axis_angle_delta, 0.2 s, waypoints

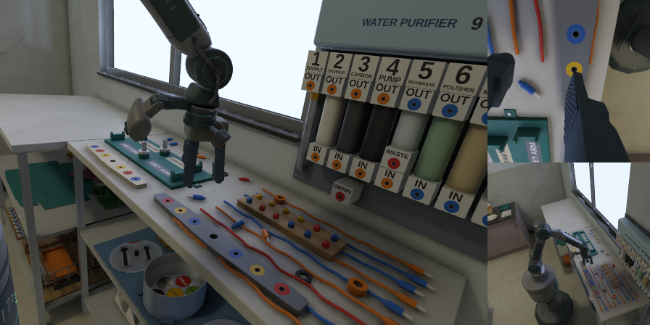R 499 54 937, -3 8 -100, -100 -3 3, 57. Base. Camera 292 -493 1197, 50 80 -33, 87 -48 15

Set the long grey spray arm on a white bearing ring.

position: -1.0 -10.1 -3.4; rotation: -0.27 -0.09 0.96 14.4
base: 0.1 0.1 0.0
